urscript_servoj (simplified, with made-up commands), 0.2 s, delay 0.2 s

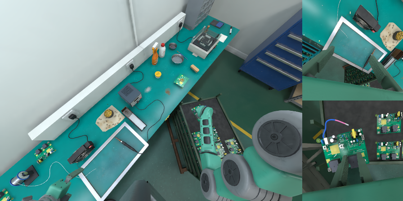R joints 64 -35 -4 112 144 73 37, 48 -468 729, -13 -29 -95, -91 42 0, 24. L joints 19 -38 67 84 134 137 -48, 384 345 1013, 14 -6 -99, 35 -93 10, 104. Torso joints 405. Base. Camera 237 -42 1601, 24 -27 -93, -75 -66 0
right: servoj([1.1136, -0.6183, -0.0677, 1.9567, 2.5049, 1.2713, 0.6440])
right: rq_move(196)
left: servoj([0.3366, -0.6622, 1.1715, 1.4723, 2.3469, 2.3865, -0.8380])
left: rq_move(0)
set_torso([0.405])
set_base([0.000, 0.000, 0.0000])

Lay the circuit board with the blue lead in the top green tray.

right: servoj([1.2640, -0.3877, -0.1418, 1.5855, 2.5283, 1.0331, 0.8429])
right: rq_move(253)
left: servoj([0.3359, -0.6617, 1.1717, 1.4713, 2.3457, 2.3870, -0.8379])
